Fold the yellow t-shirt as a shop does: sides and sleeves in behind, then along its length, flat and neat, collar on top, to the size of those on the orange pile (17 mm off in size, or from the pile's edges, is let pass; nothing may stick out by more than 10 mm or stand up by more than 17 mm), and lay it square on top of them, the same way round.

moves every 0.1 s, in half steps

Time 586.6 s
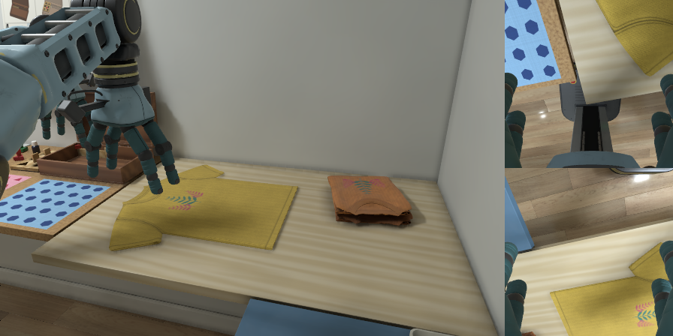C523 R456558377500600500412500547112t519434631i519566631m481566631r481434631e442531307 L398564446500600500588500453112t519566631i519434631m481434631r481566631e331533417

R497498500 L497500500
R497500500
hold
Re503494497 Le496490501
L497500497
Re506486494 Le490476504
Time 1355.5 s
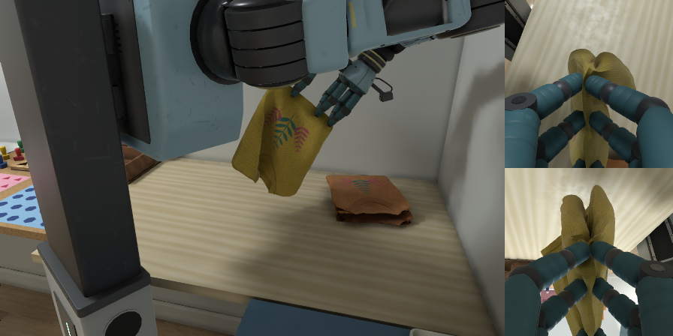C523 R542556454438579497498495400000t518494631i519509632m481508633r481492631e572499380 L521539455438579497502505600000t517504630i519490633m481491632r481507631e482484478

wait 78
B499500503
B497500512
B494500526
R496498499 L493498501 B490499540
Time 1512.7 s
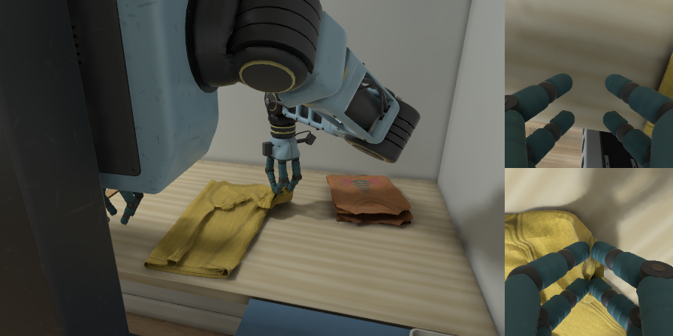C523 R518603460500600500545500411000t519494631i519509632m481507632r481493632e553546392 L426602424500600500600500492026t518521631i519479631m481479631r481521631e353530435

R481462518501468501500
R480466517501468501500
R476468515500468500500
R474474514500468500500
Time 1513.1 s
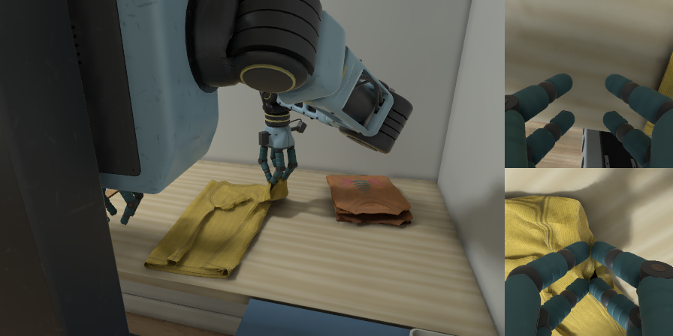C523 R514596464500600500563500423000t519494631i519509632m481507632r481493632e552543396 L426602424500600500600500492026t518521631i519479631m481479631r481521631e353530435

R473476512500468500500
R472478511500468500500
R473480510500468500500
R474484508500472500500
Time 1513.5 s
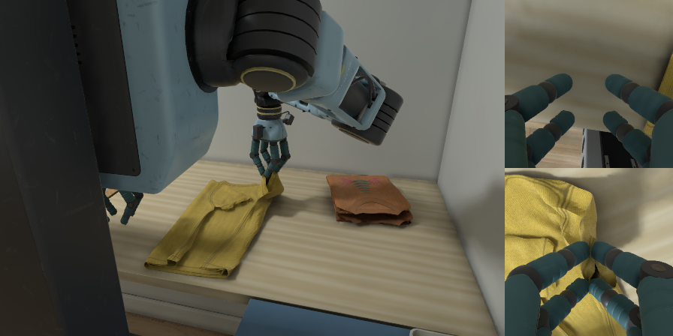C523 R510593466500600500577500436000t519494631i519508632m481507632r481493632e549541400 L426602424500600500600500492026t518521631i519479631m481479631r481521631e353530435

R476486507501474501500
R477490505501478501500
R479492504501480501500
R482492504500482500500
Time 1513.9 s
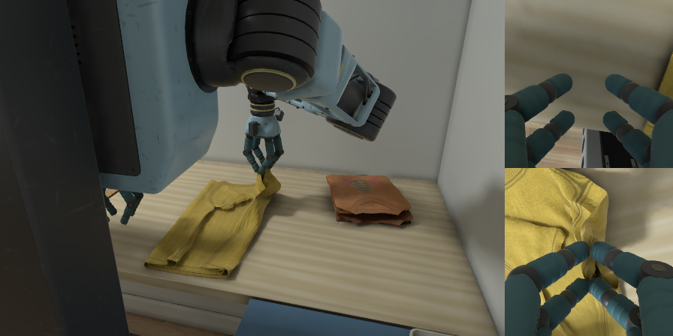C523 R506591467500600500585500447000t519494631i519508631m481507632r481493632e547540402 L426602424500600500600500492026t518521631i519479631m481479631r481521631e353530435

R486494503500484500500
R486494503500486500500
R487496501500488500500
hold
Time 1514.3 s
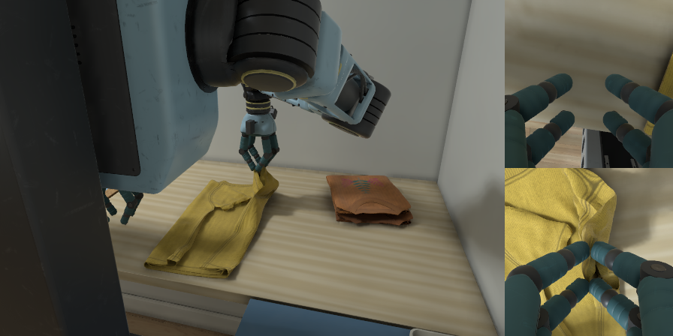C523 R504590468500600500589500454000t519494631i519508631m481507632r481493632e546540404 L426602424500600500600500492026t518521631i519479631m481479631r481521631e353530435

R497498500500496500500
hold
hold
hold
hold
R500500497m500457462
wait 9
R500498497
hold
hold
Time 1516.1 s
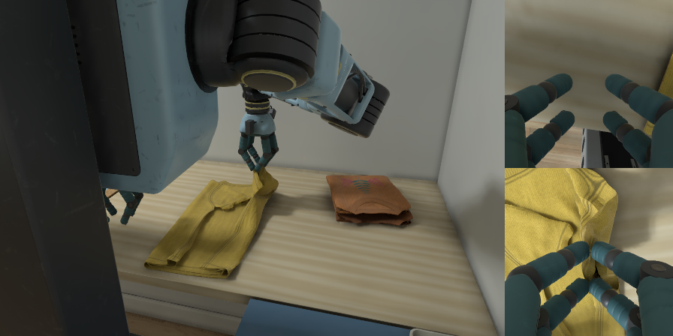C523 R503590468500600500590500456000t520495631i519509632m481507632r481493632e545539404 L426602424500600500600500492026t518521631i519479631m481479631r481521631e353530435

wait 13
Rt498529480
hold
hold
hold
R497490500500496500500
R493480501500494500500e490500507
R489472503500492500500
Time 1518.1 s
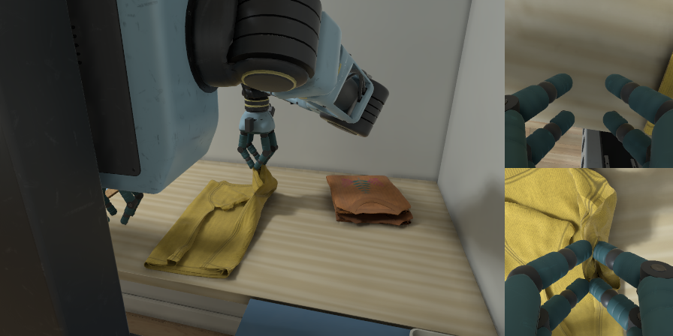C523 R502588469500600500590500457000t520496630i519509632m481507632r481493632e545539405 L426602424500600500600500492026t518521631i519479631m481479631r481521631e353530435

R487472504500490500500
R484474504500488500500
R483478505500486500500
R479486504500486500500
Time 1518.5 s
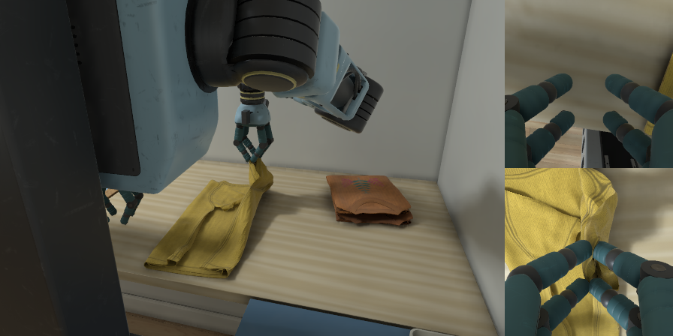C523 R500584470500600500593500464000t520496630i519509632m481507632r481493632e543538407 L426602424500600500600500492026t518521631i519479631m481479631r481521631e353530435

R476492504500484500500
R472498505500482500500
R469502505500480500500
R465508507501478501500
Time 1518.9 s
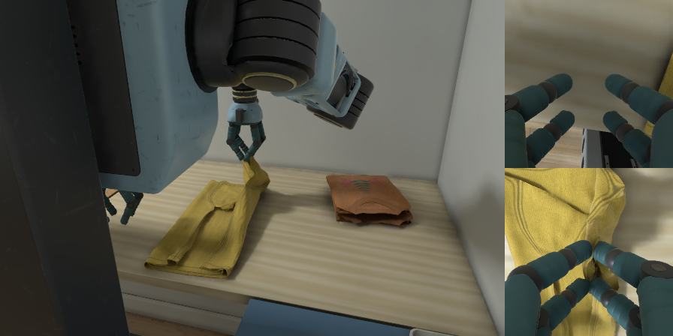C523 R496584471500600499596500473000t520496630i519509632m481507632r481493632e540537409 L426602424500600500600500492026t518521631i519479631m481479631r481521631e353530435

R463510505501476501500
R462510507501476501500
R460512505500476500500
R460516505500474500500
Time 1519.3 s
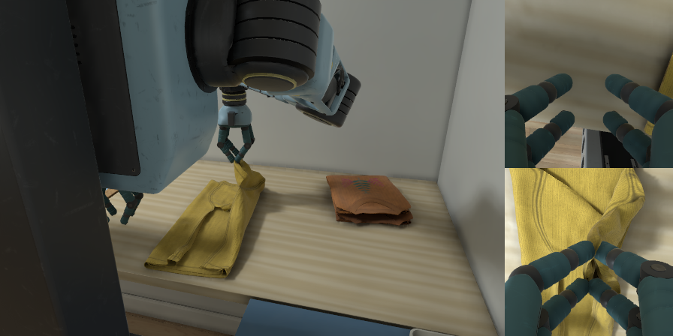C523 R488587473500600499599500489000t520498629i519511633m481506632r481493632e535537412 L426602424500600500600500492026t518521631i519479631m481479631r481521631e353530435

R460520505500474500500t498526482i500456463
R463524505503474500500i500455462
R467528504503476500500
R469530503501478501500
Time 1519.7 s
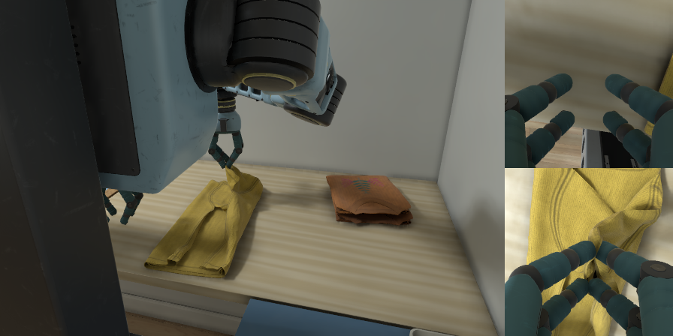C523 R482591474500600500600500504000t520499629i519511633m481506632r481493632e530537414 L426602424500600500600500492026t518521631i519479631m481479631r481521631e353530435

R472530503500478500500
R476528501500480500500m500458463
R479528501501482501500
R483528500501484501500
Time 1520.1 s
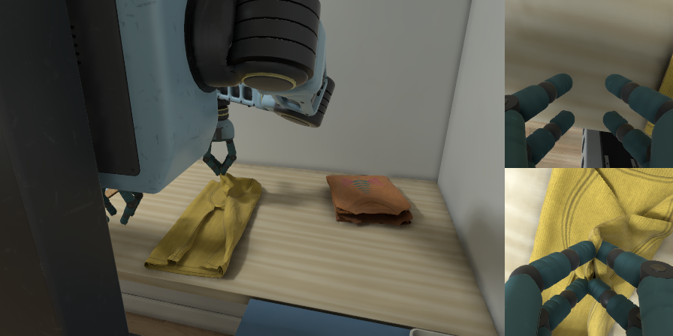C523 R477596475500600500599500516000t520499629i519511633m481506632r481493632e525538415 L426602424500600500600500492026t518521631i519479631m481479631r481521631e353530435

R484528501501486501500
R486526500500486500500
R489524500500488500500
R490522498500488500500
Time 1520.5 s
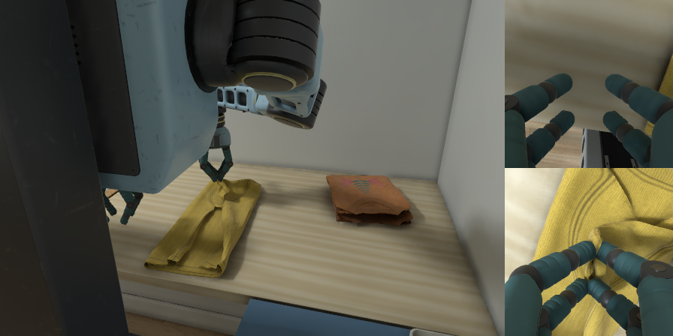C523 R475601475500600499597500523000t520499629i519511633m481506632r481493632e521539415 L426602424500600500600500492026t518521631i519479631m481479631r481521631e353530435

R493520499
R496512499501494501500
hold
hold
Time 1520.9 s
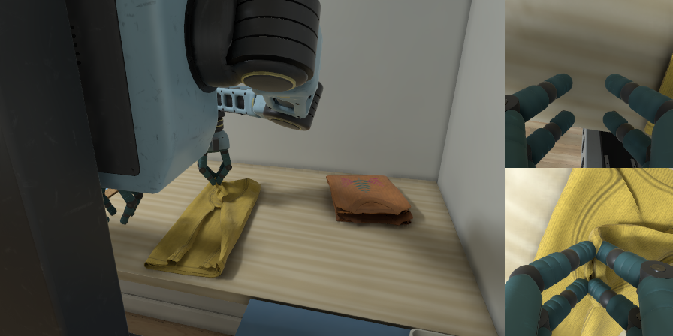C523 R474603476500600500596500527000t520499629i519511633m481506632r481493632e520540415 L426602424500600500600500492026t518521631i519479631m481479631r481521631e353530435

hold
hold
hold
R503500497
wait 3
L511498494t500499500i500501500m500501500r500499500
L520498492501502501500t500495498i500507498m500507498r500493498
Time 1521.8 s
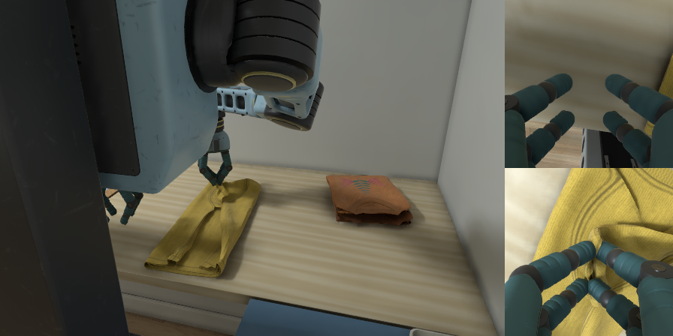C523 R474603476500600500596500527000t520499629i519511633m481506632r481493632e520540415 L426602424500600500600500492025t518521631i519479631m481479631r481521631e353531435

L530496488501504501500t500499500i500501500m500501500r500499500
R503498497 L535496488500506500500t500495499i500508498m500508498r500492498
L540496486500506500500t500501501i500499501m500498501r500502501
L544498485500506500500i500498501r500502501
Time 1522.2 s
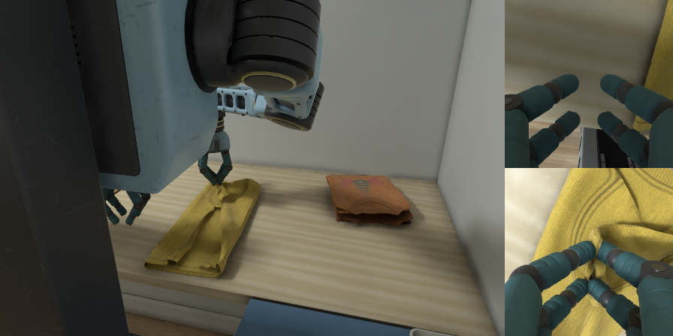C523 R474603476500600500596500527000t520499629i519511633m481506632r481493632e520540415 L432602422500600500599500489016t518517630i519484630m481485630r481516630e359533439

L551498481500508500500
L558496479500510500500
L564496479500510500500
L570496477500510500500
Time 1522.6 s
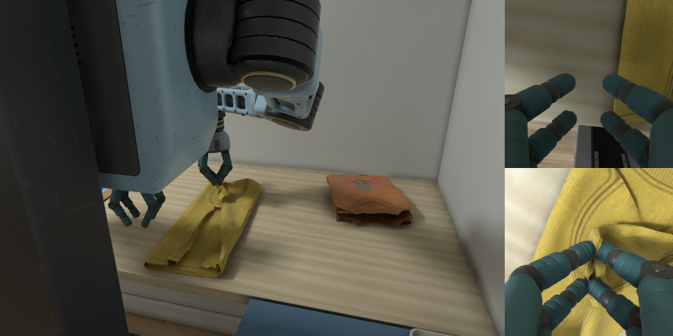C523 R474603475500600500596500527000t520499629i519511633m481506632r481493632e520540415 L441602419499600500599501483021t518519631i519481631m481481631r481519631e370537443

L575498477500512500500
L579500475501512499500
L585500475501512499500
L588502475500512497500
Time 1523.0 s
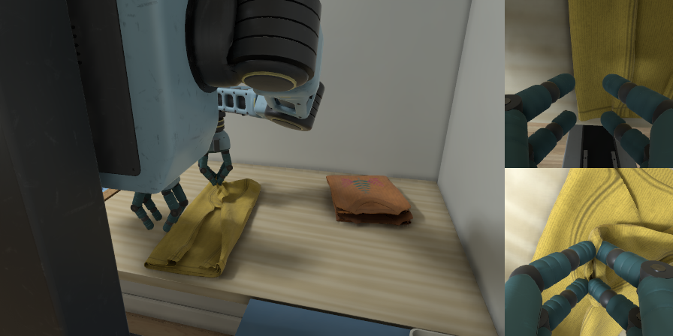C523 R474603475500600500596500527000t520499629i519511633m481506632r481493632e520540415 L453602416499600501597501478021t518519631i519481631m481481631r481519631e385541445

L586502477499512499500
L584504480499512499500
L575504482501512499500
L565504484501510499500
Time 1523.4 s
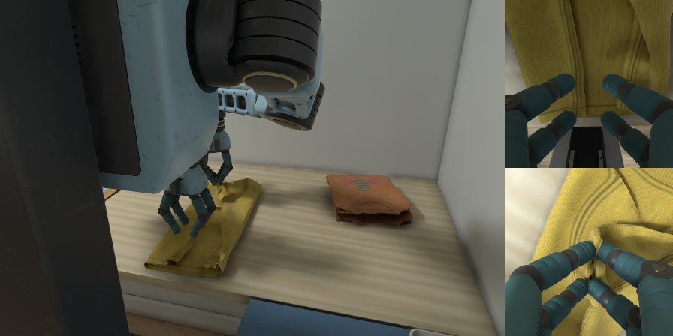C523 R474603475500600500596500527000t520499629i519511633m481506632r481493632e520540415 L469602412499600500595501470021t518519631i519481631m481481631r481519631e401544445

L551506486501508499500
L538506488500508497500
L527512490500508497500
L518518493499508499500
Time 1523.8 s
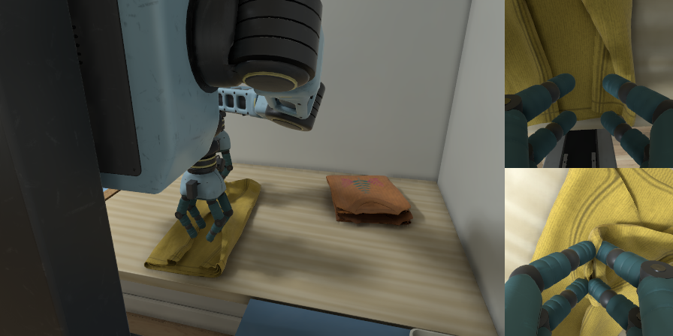C523 R474603475500600500596501527000t520499629i519511633m481506632r481493632e520540415 L477604410500600500594500465021t518519631i519481631m481481631r481519631e409544443

L513526496500506500500
L510528496500506500500
L504522496
hold
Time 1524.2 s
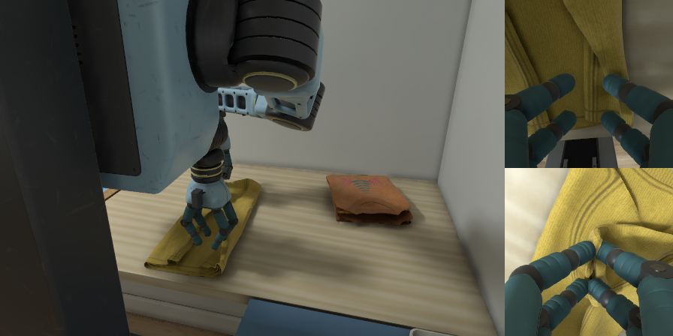C523 R474603475500600500596501527000t520499629i519511633m481506632r481493632e520540415 L479608409499600500592501462021t518519631i519481631m481481631r481519631e411546442

hold
hold
L497500497
L496502496
L494504491
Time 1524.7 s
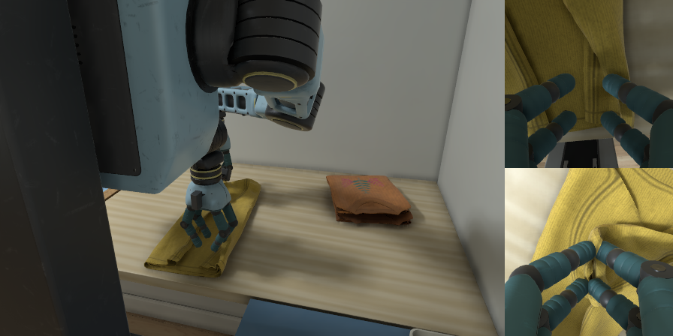C523 R474603475499600500596501527000t520499629i519511633m481506632r481493632e520540415 L479609409500600500592500461021t518519631i519481631m481481631r481519631e410546441

L493508490
L492510489
L490512490
L490514490
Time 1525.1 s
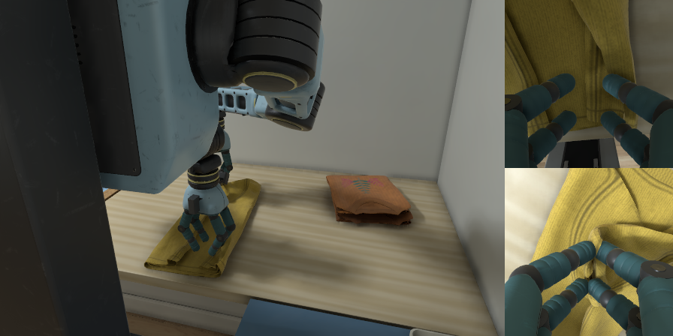C523 R474603475499600500596501527000t520499629i519511633m481506632r481493632e520540415 L477610408500600500592500461021t518519631i519481631m481481631r481519631e410547441

L493516490
L496518493
L500518494
L501516496
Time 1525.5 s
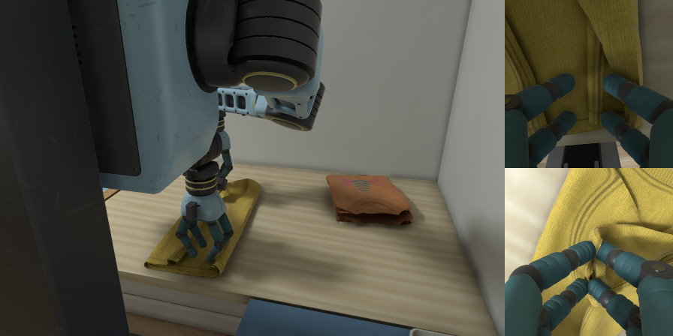C523 R474603475500600500596501527000t520499629i519511633m481506632r481493632e520540415 L477613407500600500592500461021t518519631i519481631m481481631r481519631e409548440

L503514497
L503510497
L503508497t500495500i500505500m500505500r500495500
L503506497
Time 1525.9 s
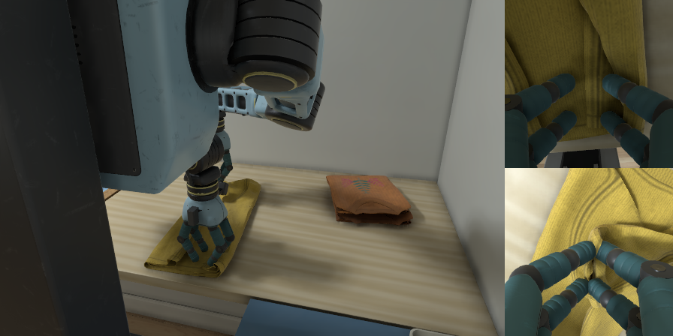C523 R474603475500600500596501527000t520499629i519511633m481506632r481493632e520540415 L477616406500600500592500461020t518518631i519482631m481482631r481518631e410549440

L504504496t500495500i500505500m500505500r500495500
L504502496t500495500i500505500m500505500r500495500
L504500496t500495500i500505500m500505500r500495500
L503500497t500495500i500505500m500505500r500495500
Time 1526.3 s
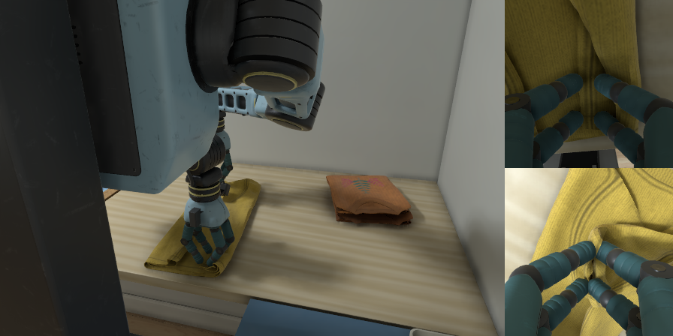C523 R474603475499600500596501527000t520499629i519511633m481506632r481493632e520540415 L478616406500600500592500461008t518512631i519487631m481487631r481513631e411549439

L503500497t500495500i500505500m500505500r500495500
L503502497t500495500i500505500m500505500r500495500
L503502497t500495500i500505500m500505500r500495500
L503502497t500494500i500506500m500506500r500495500
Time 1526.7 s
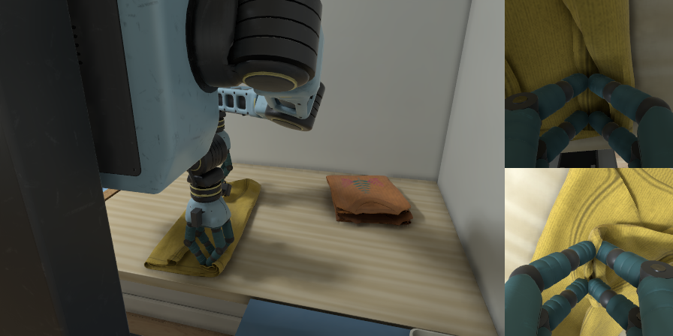C523 R474603475500600500596501527000t520499629i519511633m481506632r481493632e520540415 L479616406500600500592500461000t518506632i519492632m481492632r481507631e412549439

Lt500494499i500507499m500506499r500494499
L500502497i500508499m500507499r500494500
Lt500491496i500514494m500513494r500489495
Lt500480489i500531481m500530482r500473483
Lt500471480i500543465m500542466r500460467
Lt500469477i500545460m500544461r500458463
